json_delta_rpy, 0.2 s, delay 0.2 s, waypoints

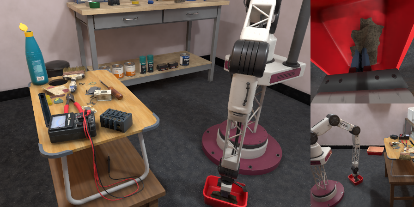R 431 309 55, 0 0 -100, 75 66 0, 4. Camera 1232 986 1155, -41 -78 -47, -88 47 0

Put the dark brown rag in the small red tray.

{"arm": {"position": {"x": 0.3, "y": 0.2, "z": -2.0}, "rotation": {"roll": -0.1, "pitch": 0.0, "yaw": 0.6}, "grip": 0.00}}
